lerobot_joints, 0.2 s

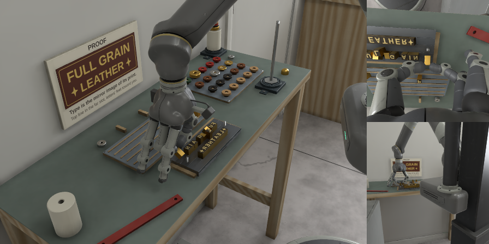R joints -13 28 3 109 -15 50 -66, 555 139 46, 0 0 -100, 34 94 0, 6, tips 0 -17 158, 30 96 176, 0 13 160, -30 101 174. Torso joints 802. Base. Camera 333 833 631, 23 -79 -57, -97 -26 -3
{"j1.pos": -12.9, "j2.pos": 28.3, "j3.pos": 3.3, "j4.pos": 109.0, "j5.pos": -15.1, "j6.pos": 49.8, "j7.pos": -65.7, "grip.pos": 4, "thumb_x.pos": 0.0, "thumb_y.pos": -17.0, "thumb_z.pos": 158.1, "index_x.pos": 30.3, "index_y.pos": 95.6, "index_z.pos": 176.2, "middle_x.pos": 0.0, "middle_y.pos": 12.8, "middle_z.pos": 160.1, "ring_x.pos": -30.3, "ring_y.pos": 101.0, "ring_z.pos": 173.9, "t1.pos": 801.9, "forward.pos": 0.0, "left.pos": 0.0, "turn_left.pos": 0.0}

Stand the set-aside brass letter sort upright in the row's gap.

{"j1.pos": -17.4, "j2.pos": 26.1, "j3.pos": 0.4, "j4.pos": 113.2, "j5.pos": -17.7, "j6.pos": 42.1, "j7.pos": -57.3, "grip.pos": 0, "thumb_x.pos": 0.0, "thumb_y.pos": -13.0, "thumb_z.pos": 156.0, "index_x.pos": 30.3, "index_y.pos": 95.4, "index_z.pos": 176.4, "middle_x.pos": 0.0, "middle_y.pos": 7.3, "middle_z.pos": 157.4, "ring_x.pos": -30.3, "ring_y.pos": 100.5, "ring_z.pos": 174.2, "t1.pos": 801.9, "forward.pos": -0.1, "left.pos": 0.0, "turn_left.pos": 0.0}
